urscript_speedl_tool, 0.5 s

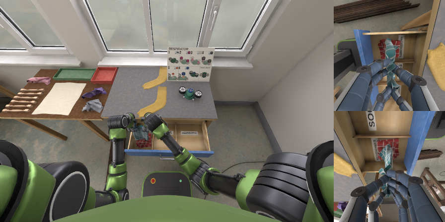R -150 742 339, -35 94 -2, 6 0 -100, 0, tips 0 -8 144, 12 3 146, -12 3 147. L -220 751 341, 6 100 0, 14 -1 99, 0, tips 0 9 146, 12 -3 146, -12 -3 147. Base. Head 0 57. Camera 1601, 0 84 54, 100 0 0

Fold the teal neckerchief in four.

speedl(in_tool([-0.007, -0.033, -0.022, 0.00, 0.00, 0.00]), a=5) # right
rq_move(255) # right
set_thumb([0.000, 0.000, 0.000]) # right
set_index([0.000, 0.000, 0.000]) # right
set_middle([0.000, 0.000, 0.000]) # right
speedl(in_tool([0.005, 0.034, -0.023, 0.00, 0.00, 0.00]), a=5) # left
rq_move(255) # left
set_thumb([0.000, 0.000, 0.000]) # left
set_index([0.000, 0.000, 0.000]) # left
set_middle([0.000, 0.000, 0.000]) # left
set_base([0.000, 0.000, 0.000])
set_head([0.00, 0.00])
